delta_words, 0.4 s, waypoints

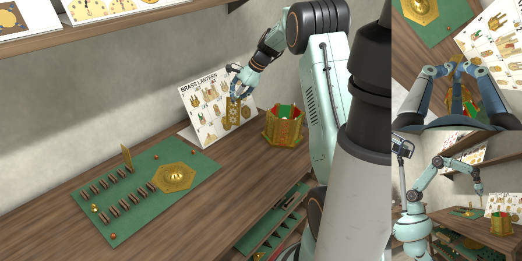R 126 507 939, -44 88 16, 35 0 94, 0, tips 0 -8 146, 5 4 146, -5 4 146. Base. Camera 1587, -3 57 82, 100 5 0

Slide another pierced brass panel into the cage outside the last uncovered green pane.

R right 91 up 18 away 39 ccw 4 tipleft 1 open 21t500520487i476485480m523485481
